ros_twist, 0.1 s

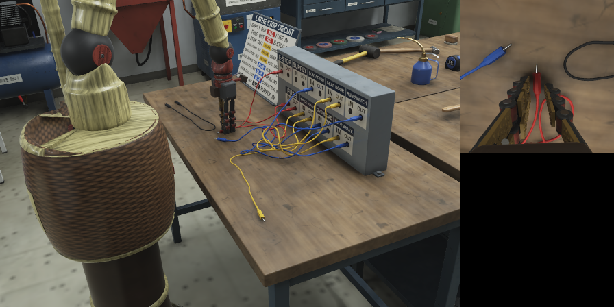R 474 236 20, 0 0 -100, -16 99 0, 22. Base. Camera -38 -1174 716, 30 83 -47, 92 -38 -7

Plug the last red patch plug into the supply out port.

twist: {linear: {x: 0.000, y: 0.000, z: 0.000}, angular: {x: 0.00, y: 0.00, z: 0.00}}
gripper: {position: 0.000}
cmd_vel: {linear: {x: 0.000, y: 0.000}, angular: {z: 0.00}}
